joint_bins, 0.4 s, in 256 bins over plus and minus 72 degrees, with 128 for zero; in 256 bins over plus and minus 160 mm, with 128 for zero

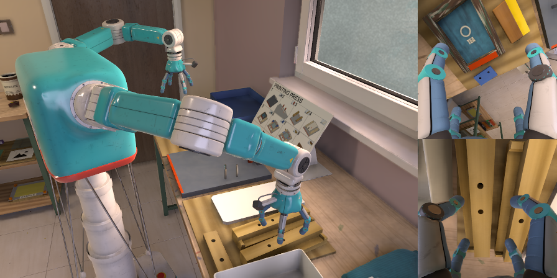R joints 61 96 -92 94 102 -56 -31, 360 -575 85, -1 1 -100, 79 62 0, 86, tips 0 -50 123, 50 0 123, 0 49 123, -50 0 123. L joints 88 57 -77 100 -82 86 -29, 470 210 236, 0 0 -100, 0 -100 0, 126, tips 0 73 123, 73 0 123, 0 -73 123, -73 0 123. Torso joints 465. Base. Camera -134 -1009 703, 46 75 -48, 84 -54 -3

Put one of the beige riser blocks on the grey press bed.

133 127 118 125 132 133 125 175 128 128 128 128 128 128 128 128 128 128 128 128 128 128 128 128 128 128 128 255 128 128 128 128 128 128 128 128 128 128 128 128 126 128 128 128
